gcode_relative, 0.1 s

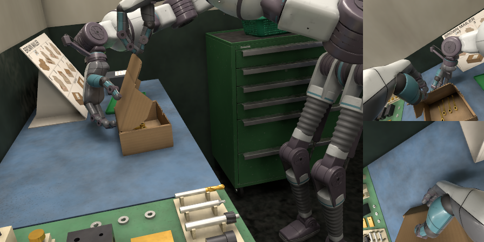R 880 46 945, -25 90 -35, 39 -23 -89, 68, tips 21 14 153, 30 102 155, 5 102 155. L 788 66 1108, 13 -1 -99, -99 10 -13, 0, tips 21 -49 153, 30 -64 154, 6 -63 154. Base. Camera 1034 920 1243, -36 -85 -38, -91 41 -9

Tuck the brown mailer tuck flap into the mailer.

T1 G91 G1 X0.0 Y0.0 Z0.0 A0.0 B0.0 C0.0 S68.1
T2 G91 G1 X1.4 Y0.2 Z-2.0
